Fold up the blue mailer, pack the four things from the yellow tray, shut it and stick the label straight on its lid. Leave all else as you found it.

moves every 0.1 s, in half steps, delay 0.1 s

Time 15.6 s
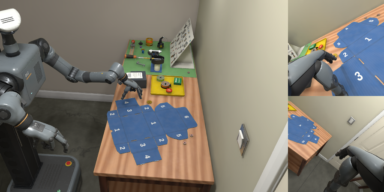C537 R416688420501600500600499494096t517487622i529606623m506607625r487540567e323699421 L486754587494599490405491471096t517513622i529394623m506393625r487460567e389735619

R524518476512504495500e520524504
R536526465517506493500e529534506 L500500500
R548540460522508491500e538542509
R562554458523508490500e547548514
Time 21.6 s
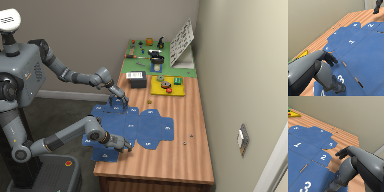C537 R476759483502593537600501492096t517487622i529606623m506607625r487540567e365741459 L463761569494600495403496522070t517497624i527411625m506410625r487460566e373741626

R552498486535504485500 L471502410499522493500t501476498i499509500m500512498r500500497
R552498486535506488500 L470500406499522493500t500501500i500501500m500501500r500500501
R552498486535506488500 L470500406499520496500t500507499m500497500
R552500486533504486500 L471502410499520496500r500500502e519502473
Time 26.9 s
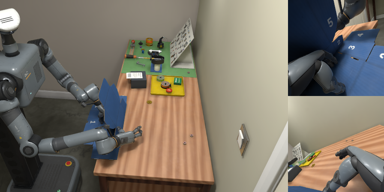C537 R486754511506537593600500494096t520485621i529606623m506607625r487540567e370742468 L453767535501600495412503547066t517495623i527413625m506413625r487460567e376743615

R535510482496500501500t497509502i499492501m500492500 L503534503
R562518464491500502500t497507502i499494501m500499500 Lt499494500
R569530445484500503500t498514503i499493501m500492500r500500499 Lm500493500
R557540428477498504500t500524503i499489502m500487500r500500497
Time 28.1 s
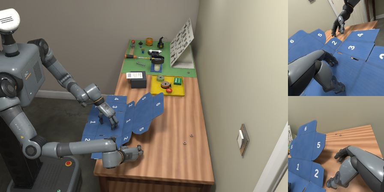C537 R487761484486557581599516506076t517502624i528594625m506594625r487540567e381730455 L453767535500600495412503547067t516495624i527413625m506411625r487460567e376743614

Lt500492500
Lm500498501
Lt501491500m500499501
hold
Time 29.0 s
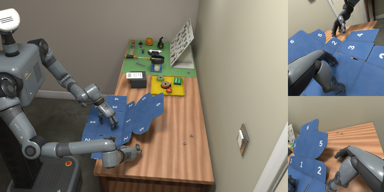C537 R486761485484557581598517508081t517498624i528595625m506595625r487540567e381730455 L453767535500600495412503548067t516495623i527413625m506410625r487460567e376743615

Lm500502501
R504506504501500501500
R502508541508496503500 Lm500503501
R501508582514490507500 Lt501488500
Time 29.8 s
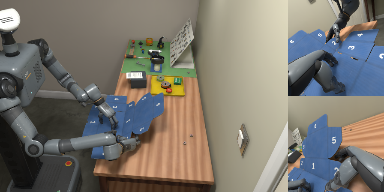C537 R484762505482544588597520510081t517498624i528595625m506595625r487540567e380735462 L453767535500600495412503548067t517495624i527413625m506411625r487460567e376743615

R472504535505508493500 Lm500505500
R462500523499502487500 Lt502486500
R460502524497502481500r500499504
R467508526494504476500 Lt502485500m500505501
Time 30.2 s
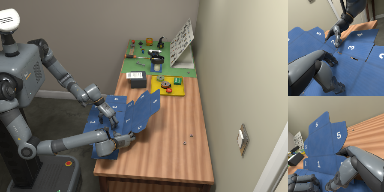C537 R477761511489544589599512506081t517498624i528595625m506595625r487541565e370741464 L453767535500600495412502548067t516496623i527413625m506412624r487460567e377743614

R473506521493506471500
R479506516495508470500r500500501
R485506513495508467500 Lt502484500
R489506512496508466500
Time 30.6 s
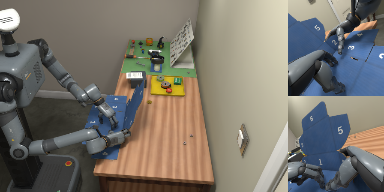C537 R471762515507549587599487499082t517498624i528597624m506595625r487540567e355746468 L453767535501600495412503548067t516496623i527413625m506412624r487460567e376743615

R492510512497506473500
R496516511497504481500i500498501 Lt502484500m500505501
R498522510496500490500
R499528508496498496500i500497501
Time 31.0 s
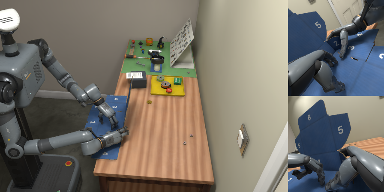C537 R470763516519548586596472495082t517498624i528597625m506595625r487540567e350748471 L453767535501600495412503548064t517493624i527413625m506412625r487460567e376743615

R500532506495500497500 Lm500506500
R500536506 Lt502487500
R501534507t494498499i500496500r500500499
Rt491496499 Lt502489500m500502500
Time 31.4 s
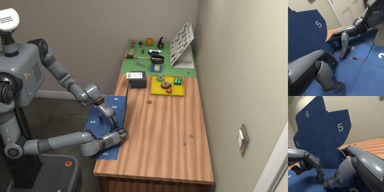C537 R469765516520549585595470495078t525502624i528596625m506595625r487540568e349748471 L452767535500600495412502548061t516491624i527413625m506415625r487460567e377743614

R502526506496500498500t490494499
Rt489493499 Lt502490500m500501500
Rt487492498i500499500 Lm500501500
Rt485491498 L504528504t502493500i500498500m500498500
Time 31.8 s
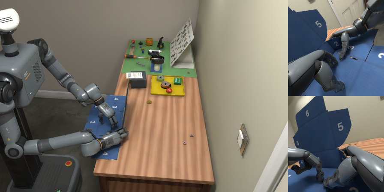C537 R470766516519549585595470496076t526502624i528594625m506595625r487540567e349748471 L452767535499600495412502548061t516491624i527413625m506415625r487460567e377743614

Rt484491497i500500501r500499500 L504518504t502494500m500497500
Rt482490497 L503500503t502495500m500496500
Rt481490497 L501478501496500496500t502497500m500496500
Rt479491497i500499500 L487464501491502490500t501502500
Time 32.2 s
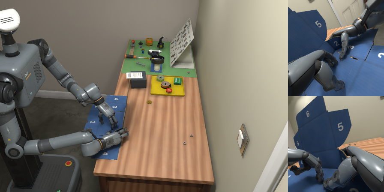C537 R470766516519549585596471495079t526500624i528595625m506595625r487540566e349748471 L452766535499600495412502548059t518487624i527411625m506412625r487460567e376743615

Rt478491497 L463472501484504479500t499507500
Rt478491496 L445486501479506473500t498508500
Rt478491496 L439492501476508473500
Rt478490495 L438494499475510472500
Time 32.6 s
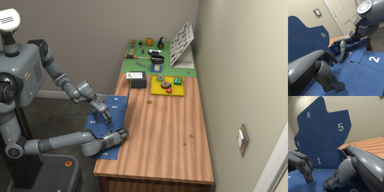C537 R470765516519549585596471495079t525500624i528595625m506595625r487540567e349748471 L443760535515597482416522550067t517494624i527411625m506410624r487460567e366745620

Rt477489495i500499500r500501500 L436494500475508472500
L436496500475508472500t500501500
L438496502476508470500
Rt477489495 L442504501479508473500
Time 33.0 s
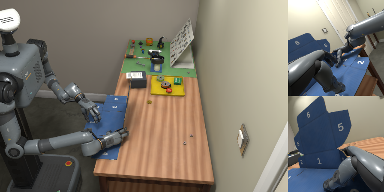C537 R470765516519548585596472495080t524499624i528595625m506595625r487541566e349748471 L428757534536585462429551548069t517496624i527411625m506410624r487460567e335743628

Ri500500499 L452520497483508481500
L468540494488506487500
Ri500501500 L486556491
L505554490
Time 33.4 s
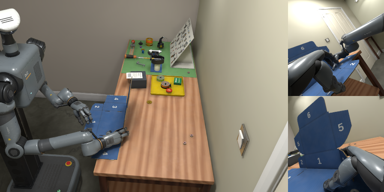C537 R470765516519548585596472495080t524499624i528594624m506595625r487541566e349748471 L420763533543577453437563546069t517496624i527411625m506410624r487460567e321740626

L524528494
Rt478490495r500499501 L536506498
L537498499
L530498500
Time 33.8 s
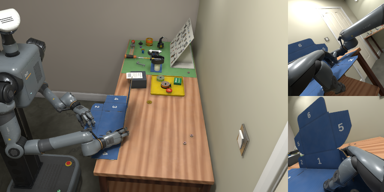C537 R470765516519548585596472495081t524499624i528596624m506595625r487540567e349748471 L425767531543577453437563545069t517496624i527411625m506410624r487460567e323742622

Rt478492495 L516500500
hold
Rt478491495 Lt498496500
Rt478490495i500498501
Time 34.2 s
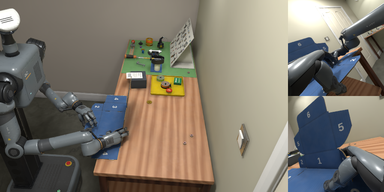C537 R470765517519548585596472495081t523499622i528596624m506595625r487540567e349748471 L427767531543577453437563545072t518499623i527411625m506410624r487460567e326743622

L507498499t497495500
Rt478490495 L511472501
Rt478490495r500500499 L517442501t497494500
Ri500497500 L530430500t497493501
Rr500501499 L543432500t496493501
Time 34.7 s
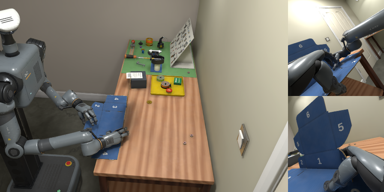C537 R470765517520548585596471494081t523498622i528596625m506595625r487540567e349748472 L428759531543577453436563545072t518499623i527411625m506410624r487460567e332743626

L557442498t496493501
L567456497t497493500
L575472498e589498510
Rr500500501 L578488498t498493500e582494505
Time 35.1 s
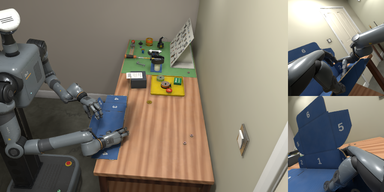C537 R470765517520548585596471494081t523498622i528594625m506595625r487541566e349748472 L438749531542577453437563545070t516497624i527411625m506410624r487460567e345744628

Rr500499501 L568502499
Ri500499500 L555512499t498492500
Ri500500501 L543518500t498492500
Rt478491496i500501500 L534518499
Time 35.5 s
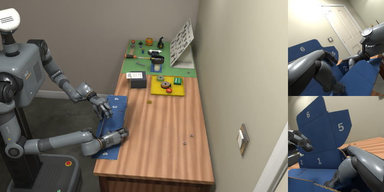C537 R470765517520548585596471494081t523498622i528594625m506595625r487540567e349748472 L451749530542577453437563545069t516496624i527411625m506410624r487460567e358743628

hold
Ri500499500 L506504500
Rt478490495 L481494506t498496500
L455484516500498500500
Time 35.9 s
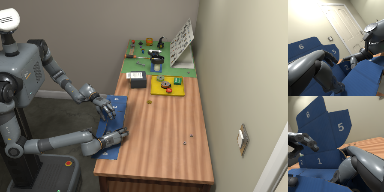C537 R470765517520548585596471494081t523498622i528596625m506595625r487540567e349748471 L454750531542577453437563545066t516493624i527411625m506410624r487460567e359743629

L438492539502490509500t499500500
Ri500498500 L438510560503482516500t500502500
L456520574505476517500t500503500
L475524581503474516500t500504500
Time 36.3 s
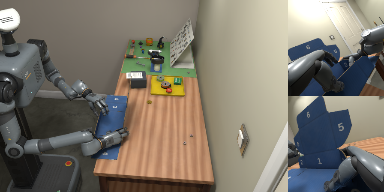C537 R470765517520548585596472494081t523498622i528596625m506595625r487540567e349748472 L442748538541580457430558541064t516491624i527411625m506410624r487460567e346742632

L491524580501474513500t501504500
L499522581499472511500
L501522582498472510500e441486496
L501520579499472508500e448486495
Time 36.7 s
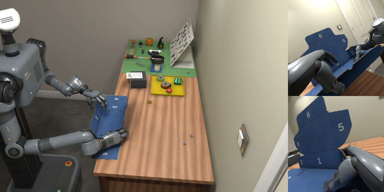C537 R470765517519548585596472494081t523498622i528595625m506595625r487540567e349748471 L438753556541585465418550526068t516495624i527411625m506410624r487460567e330740633

Rr500501500 L503514551501482507500e468492494
Ri500500501 Le488498495
L503504500
hold
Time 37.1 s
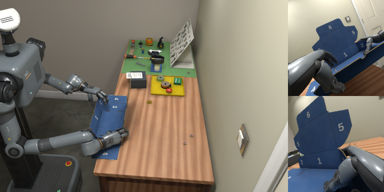C537 R470765517519548585596472494082t523498622i528596625m506595625r487541567e349748472 L438755568541586470413547515069t517496624i527411625m506410624r487460567e323737632

hold
Ri500498500r500499500
L506502498
Ri500498500 L507504499
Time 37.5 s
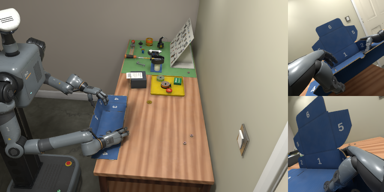C537 R470765517520548585596471494082t523498622i528596625m506595625r487541567e349748472 L438755568541586470413547515069t517496624i527411625m506410624r487460567e323737632

L507504499
hold
Ri500499500
hold
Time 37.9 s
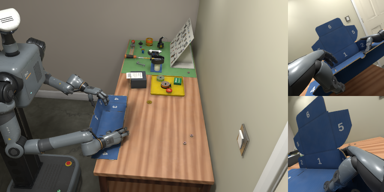C537 R470765517520548585596471494081t523498622i528595625m506595625r487540567e349748472 L438756568541586470413547515069t517496624i527411625m506410624r487460567e323738632

L506508516498498504500
L512524550496496511500
L520532571496494514500
L528526568498494515500
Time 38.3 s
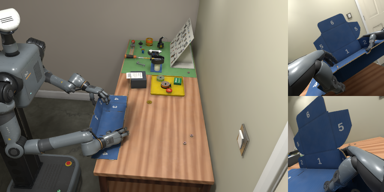C537 R470765517520548585596471494081t523498622i528595625m506595625r487540567e349748472 L439759574537588470410542513069t517496624i527411625m506410624r487460567e324736635

L538514549499494517500
L551500527502496514500
L556486503503498513500e582498529
L555480486503500516500e592500520
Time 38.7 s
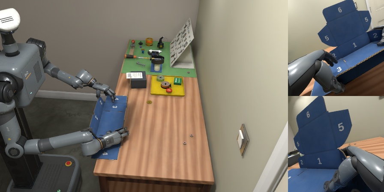C537 R470765517520548585596471494081t523498622i528595625m506595625r487540567e349748471 L448761583528591471406532509069t517496624i527411625m506410624r487460567e332733644

L549480470503500519500e592504504
L540478454503500519500
L528480444503502519500t501498500
Ri500501500 L512490436502504517500
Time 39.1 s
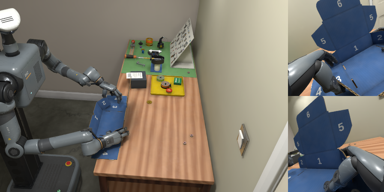C537 R470765517519548585596472494081t523498622i528595625m506595625r487540567e349748471 L456757576516595473402519510070t516497623i527411625m506410624r487460567e352734645

Ri500501500 L496500432502508514500
Ri500499500 L481510434502510511500t502498500
Ri500499500 L475514442502512509500
L478514450501510507500
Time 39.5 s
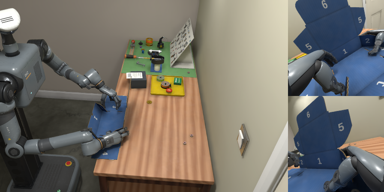C537 R470765517519548585596472494081t523498622i528595625m506595625r487540567e349748471 L454757562505596474402510516068t516495623i527411625m506410624r487460567e364736639

L486510472500506506500
L502504506
L516498545t501501501
L525492579
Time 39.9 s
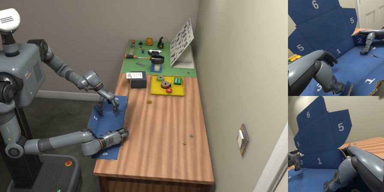C537 R470765517519548585596472494081t523498622i528595625m506595625r487540567e349748471 L451758560501597474402507520067t518494623i527411625m506410624r487460567e366737638

L534494598499500501500t500502500
L539506604497500505500t499501500
L542514602497500508500
L543518600495500510500e502458541
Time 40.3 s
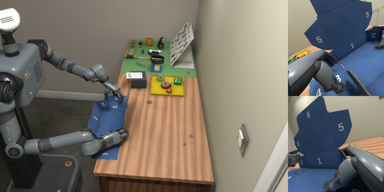C537 R470765517519548585596472494081t523498622i528596625m506595625r487540567e349748471 L459758584498596472402504521069t517496624i527411625m506410624r487460567e362728650

L550518584497500508500
L566512554498500504500
L570506516500500503500
Ri500499501 L562504485
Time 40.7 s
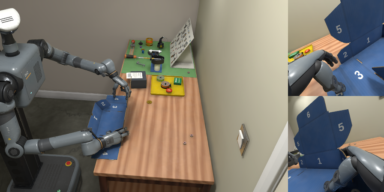C537 R470765517519548585596472494081t523498621i528596625m506595625r487540567e349748471 L472760596494595470402500521069t517496624i527411625m506410624r487460567e370723652

L539504463
L512506444
L482504446495498497500
L449498473486496493500
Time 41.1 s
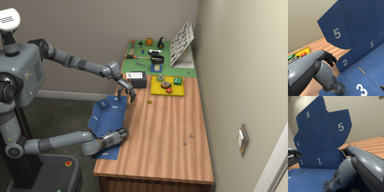C537 R470765517519548585596472494082t523497621i528597625m506595625r487540567e349748471 L475761587494595470402500521069t517496624i527411625m506410624r487460567e376725647

Ri500498500r500501501 L434496489481492490500
L439498476478488487500
Ri500498500 L453498456477486486500i500501500
L470498439478484484500
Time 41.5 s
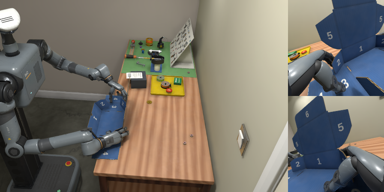C537 R470765517519549585596471495081t522497621i528595625m506595625r487541567e349748471 L462760582504590456401511513069t517496624i527411625m506410624r487460567e360730648

L490502431482482486500
Rr500499500 L510504433485482489500
L522508438488482492500
L525508446491486492500i500498500
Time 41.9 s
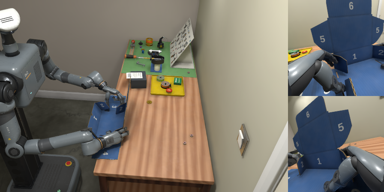C537 R470765517519549585596472495082t523497621i528595625m506595625r487541567e349748471 L461760569519582447402521497069t517496624i527412625m506410624r487460567e350741634

Ri500499500 L518506466493490495500t500500499
Rr500500499 L506506495494496500500
L499504523494500502500t500500499
L491502548494502505500
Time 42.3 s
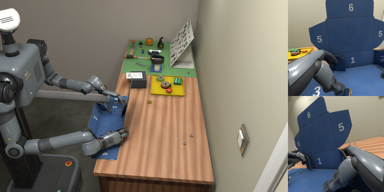C537 R470765517519548585596472494082t523497621i528595625m506595625r487540567e349748472 L463760566525579444403523489068t517496623i527411625m506411624r487460567e348745626

L488502562491502508500i500498500
L488502564490502506500i500499500
L491500550491502505500t500500501
L496502525i500501500
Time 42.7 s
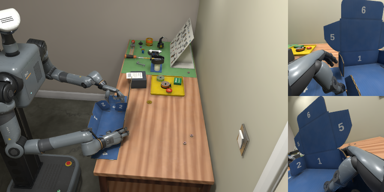C537 R470765517519548585596472494082t523497621i528595625m506595625r487540566e349748471 L460760577521576439402518490069t517496623i528410625m506410624r487460567e344741635

Rr500499500
hold
hold
Rr500500501
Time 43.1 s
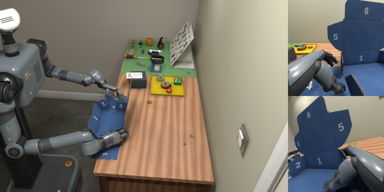C537 R470765517519548585596472494082t523497621i528595625m506595625r487540566e349748471 L459760579520576438402517490069t517496624i527411625m506410624r487460567e343739638

L498500507498504504500
L485496529489514512500
L473492548482522519500
L468490555479524521500
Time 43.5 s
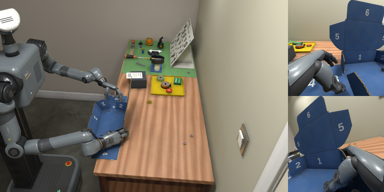C537 R470765517519548585596472494082t523497621i528595625m506595625r487540567e349748472 L456759582511573433401511496069t517496624i527411625m506410624r487460567e344734644

L468488552479524521500
L471488549480524523500e510436547
L469490543479520519500e496474517
L460496533474514513500e472500498
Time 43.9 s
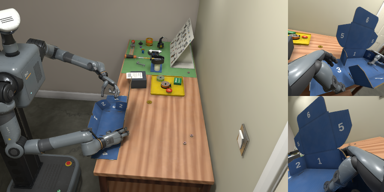C537 R470765517519548585596472494082t523497621i528595625m506595625r487540567e349748471 L448756593487562423401496513069t517496624i527411625m506410624r487460567e346716661

L451504520471504507500
Rr500501500 L444512506470492502500
L441516496467484499500
L440518492466482498500
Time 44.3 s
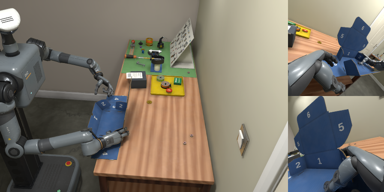C537 R470765517519548585596472494081t523497621i528595625m506595625r487541567e349748471 L434756595488540409401496512069t517496624i527411625m506410624r487460567e330720655

L440518492466482498500
L440518492466482498500
Ri500499501 L447524488468480497500
Rr500499500 L464542484472478495500
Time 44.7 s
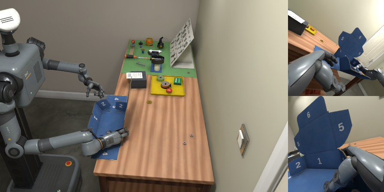C537 R470765517519548585596472494081t523497621i528595625m506595625r487541567e349748471 L423759594501519402400500499069t517496624i527411625m506410624r487460567e316725644

L481562479476474494500
L496578474479472494500
Ri500498500 L508580469482472495500e505542412
L519566470485476495500e520536432
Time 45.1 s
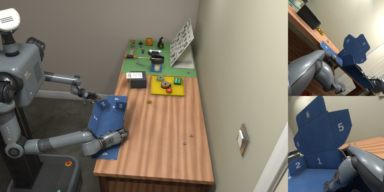C537 R470765517520548585596471494082t523497621i528596625m506595625r487540567e349748471 L419772589522500402402503478069t517496624i527411625m506410624r487460567e308733624

L528546475489484496500e528528462
L545522479
L556504485
L559496485
